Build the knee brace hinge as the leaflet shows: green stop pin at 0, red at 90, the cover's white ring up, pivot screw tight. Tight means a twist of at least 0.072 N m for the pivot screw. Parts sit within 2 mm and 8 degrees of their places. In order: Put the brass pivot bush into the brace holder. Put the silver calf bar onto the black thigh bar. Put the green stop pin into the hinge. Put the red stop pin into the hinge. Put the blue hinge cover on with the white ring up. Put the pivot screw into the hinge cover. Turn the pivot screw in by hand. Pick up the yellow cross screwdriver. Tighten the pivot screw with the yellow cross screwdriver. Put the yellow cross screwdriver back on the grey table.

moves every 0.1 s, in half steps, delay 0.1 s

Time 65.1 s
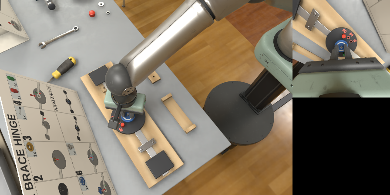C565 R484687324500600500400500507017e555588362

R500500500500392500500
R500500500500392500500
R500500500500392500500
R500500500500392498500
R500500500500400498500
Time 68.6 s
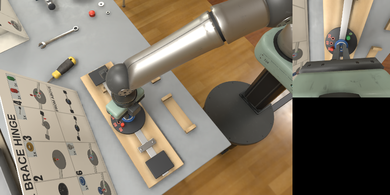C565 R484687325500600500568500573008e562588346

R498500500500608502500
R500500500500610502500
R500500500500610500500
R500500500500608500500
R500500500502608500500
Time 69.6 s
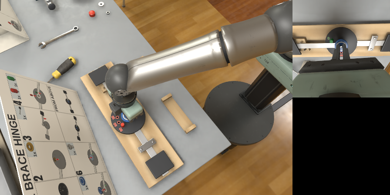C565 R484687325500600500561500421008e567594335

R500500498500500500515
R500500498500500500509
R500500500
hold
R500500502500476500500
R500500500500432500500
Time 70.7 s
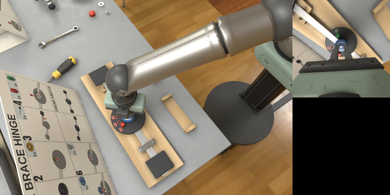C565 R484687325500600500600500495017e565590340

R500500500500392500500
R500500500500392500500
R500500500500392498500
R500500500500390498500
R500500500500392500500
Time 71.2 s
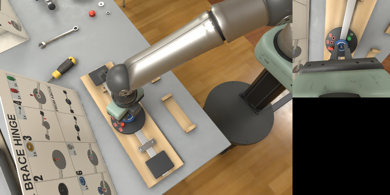C565 R484687324500600500555500584017e562588348

R500498500500392500500
R500500500500390500500
R500502500500390500500
R500500500500392500500
R500500500500392498500
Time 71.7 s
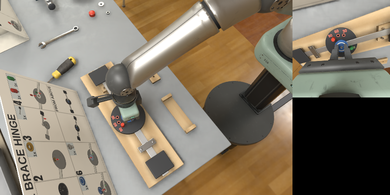C565 R484687324499600500455500589017e558587356

R500500500500392498500
R500500500500392500500
R500500500500392500500
R500500500500392500500
R500500500500390500500
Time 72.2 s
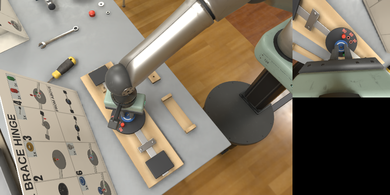C565 R484687324500600500401500517017e555588363

R500500500500392500500
R500500500498392500500
R500500502500392500500
R500500502500392500500
R500500498500416500500
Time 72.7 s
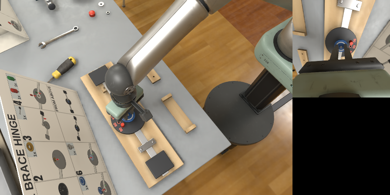C565 R484687325500600500443500418017e552590370

R500500500500460500500
hold
hold
hold
R500500500500500500483
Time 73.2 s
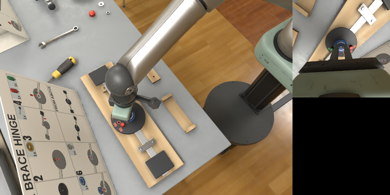C565 R484687325500600500479500402017e551591373

hold
hold
hold
R500500498500524500500
R500500498500570500500
R500500498500600500500
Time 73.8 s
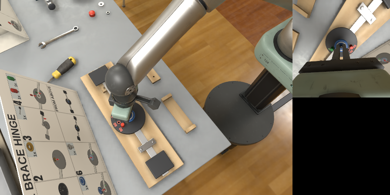C565 R484687325500600501472501404008e551591372

R500500498500606500500
R500500498500608500500
R500500498500608500500
R500500498500608500500
R500500498500608500500
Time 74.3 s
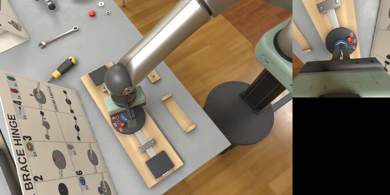C565 R484687325501600500404501472008e554589366

R500500498500610500500
R500500498500610500500
R500500498500608500500
R500500498500608500500
R500500498500610500500
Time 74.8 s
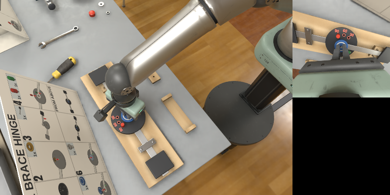C565 R484687325500600500427500569008e557587358

R500500498500608500500
R500500498500608500500
R500500498500608500500
R500500498500608500500
R500500498500608500500
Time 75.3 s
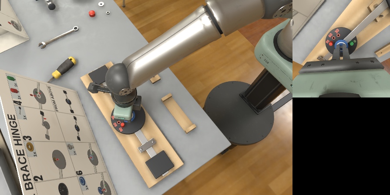C565 R484687325500600500522500597008e561587350

R500500498500610500500
R500500498500608500500
R500500498500608500500
R500500498500610500500
R500500498500608500500
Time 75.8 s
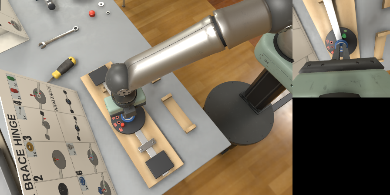C565 R484687325500600500595500530008e564589343

R500500498500608500500
R500500498502608500500
R500500498502608500500
R500500498500584500500
R500500498500540502500
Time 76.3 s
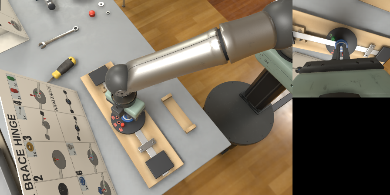C565 R484687325500600501581500441008e566593335

hold
R500500498500500500500
hold
hold
R500500498498498500515
R500500498498498500509
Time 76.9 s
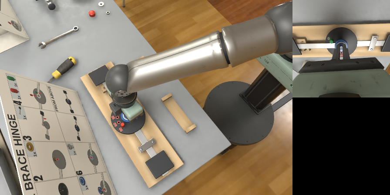C565 R484687325500600501560501420008e567594334

hold
hold
R500500502500474500500
R500500502500430500500
R500500502500402500500
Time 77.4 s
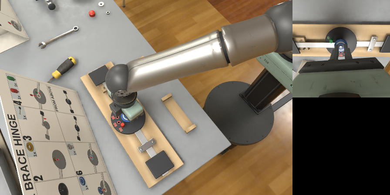C565 R484687324500600500567500426017e567593335

R500500500500392500500
R500500500500392500500
R500500500500392500500
R500500500500390500500
R500500500500390500500
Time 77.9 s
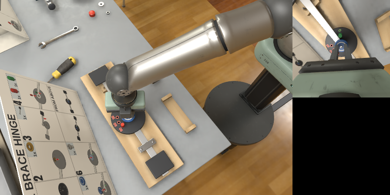C565 R484687325499600500599501516017e564590342

R500500500500392500500
R500500500500392500500
R500500500500392500500
R500500500500392500500
R500500500500392498500
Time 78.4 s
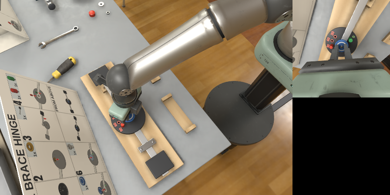C565 R484687325499600500536501593017e561587349

R500500500500392498500
R500500500500392500500
R500500500500390500500
R500500500500390500500
R500502500500392500500
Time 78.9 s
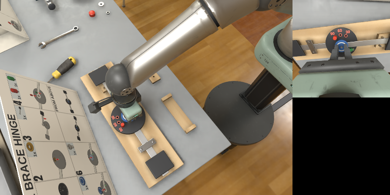C565 R484687324500600500446500584017e558587357

R500500500500392500500
R500500500500392500500
R500500500500392500500
R500500500500392500500
R500500500500392500500
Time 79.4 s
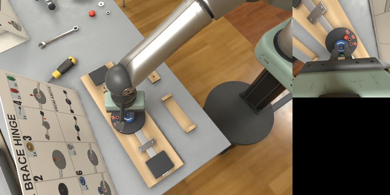C565 R484687324500600500401500486017e554588365

R500500500500392500500
R500500500500392500500
R500500502500392498500
R500500500500416500500
R500500500498460500500
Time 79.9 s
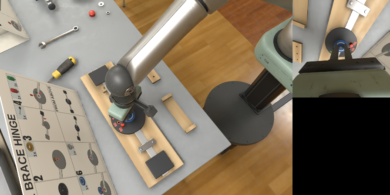C565 R484687325500600501462501408017e551591371

hold
R500500500500500500500
hold
R500500500500500500483
hold
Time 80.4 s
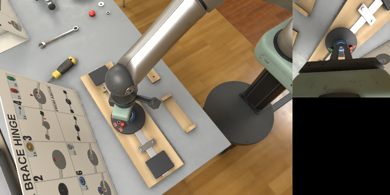C565 R484687325500600500479500402017e551591373

hold
hold
R500500498500526500500
R500502498500570500500
R500502498500598500500
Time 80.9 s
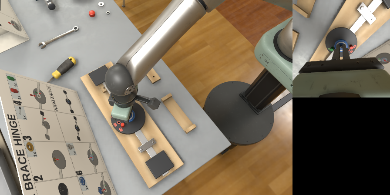C565 R484687325500600500471500404008e551591372

R500502498500608500500
R500502498500610500500
R500502498500608500500
R500502498500608500500
R500502498500608500500
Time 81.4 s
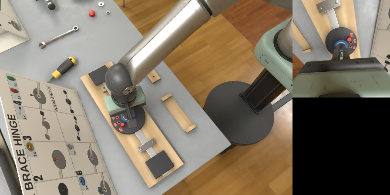C565 R484687325500600500404500472008e554588366

R500502498500608500500
R500502498500608500500
R500502498500608500500
R500502498500610500500
R500502498500608500500
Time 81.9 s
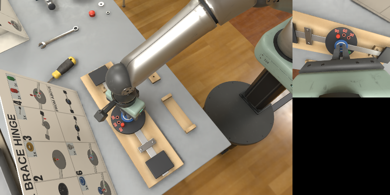C565 R484687325500600500427500569008e557587358

R500502498500608500500
R500502498500610500500
R500502498500608500500
R500502498500608500500
R500502498500610500500
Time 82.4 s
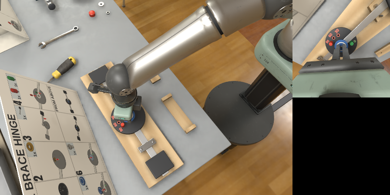C565 R484687325500600500522500597007e561587350

R500502498500608500500
R500502498500608500500
R500502498500610500500
R500502498500608500500
R500502498500608500500
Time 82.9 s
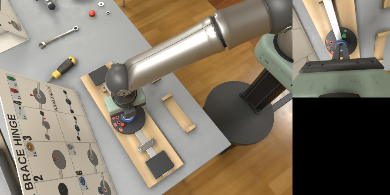C565 R484687325500600500596500530007e564590342

R500502498500608500500
R500502498500608500500
R500502500500610500500
R500502500500586500500
R500502500502540500500
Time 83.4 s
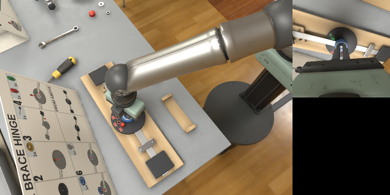C565 R484687325500600500574500433008e566593336

hold
hold
R502502500500500500540
R502502500500500500540
R502502500500500500540
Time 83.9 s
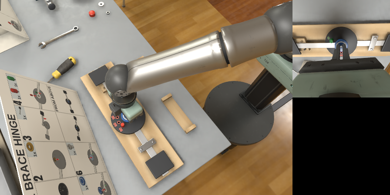C565 R484687325500600501561501421009e567594334

R500500500500500500512
hold
hold
R500498500
R495486503
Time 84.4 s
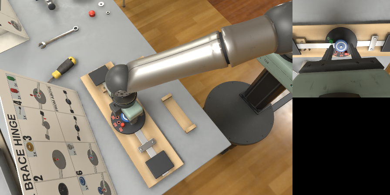C565 R484687325500600501561501421052e567594334

R488472510498498502500
R470466526491498507500
R453466542486496512500
R439472556481494517500
R432480561477494521500
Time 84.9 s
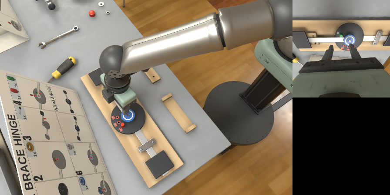C565 R476680332493600493563499422052e565590340

R430488563474494523500
R431494561474494525500
R433496561474494525500
R432498561474494525500
R432502561476494525500
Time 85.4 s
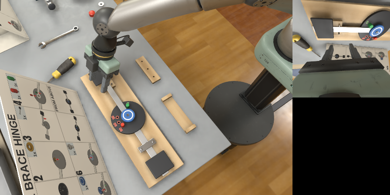C565 R457677349473591469568496427052e557587359

R432504561476494527500
R431506561476494527500
R431510561476494527500
R433514559476494525500
R435514557478496525500
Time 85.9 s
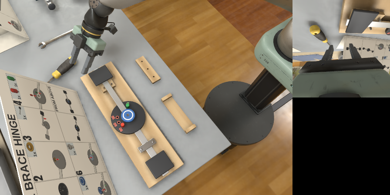C565 R439679366455574449573497432052e547596383

R442516550481496521500
R452518541483496518500
R465522529490498511500
R477522519495500505500
R489512506497500504500
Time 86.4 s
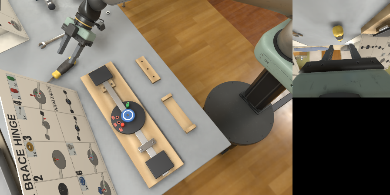C565 R426684377447559439575500434052e541616399

hold
R500500500
hold
hold
hold
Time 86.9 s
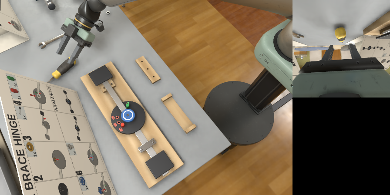C565 R425685378446558438575500434052e540620400

hold
R493510493
R488524484
R488540484
R493542491
R497538495
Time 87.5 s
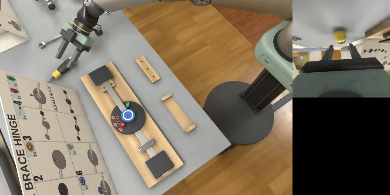C565 R423689376446558438575500434052e539626399

R499528496
R500516498
hold
hold
R500500502500502500460
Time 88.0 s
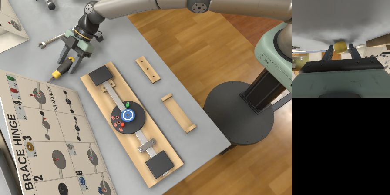C565 R422696375446558438575500434052e539632399

R500500500500502500460
R500500500500500500460
R500500500500500500490
R500500500500500500490
R500500500500500500490
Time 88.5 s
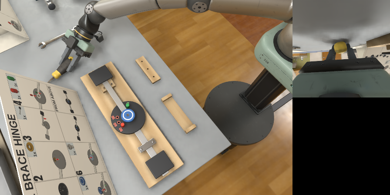C565 R422696375446557439575500434033e539631399

hold
hold
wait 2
R508490511
R518478527
R530460541500498502500
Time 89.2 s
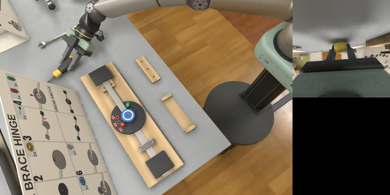C565 R423696376446558439575500434033e539629399

R541450548504496503500
R554436548509492507500e528394518
R563426541516486512500
R565424526525478520500
R563424509533470525500
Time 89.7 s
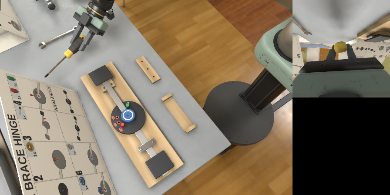C565 R436681388445558440578509438033e545604405

R556430490536464528500
R550438477538462528500
R543448470538464528500
R537454465536462530500
R534458461536462528500
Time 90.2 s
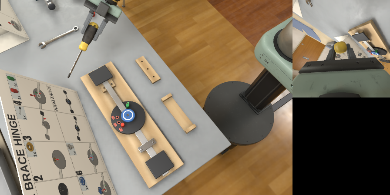C565 R452662384448565445584550479033e558580401

R531460456536462528500
R531462452536460528500
R529468454535460525500
R527470451535460523500
R526470447535460525500
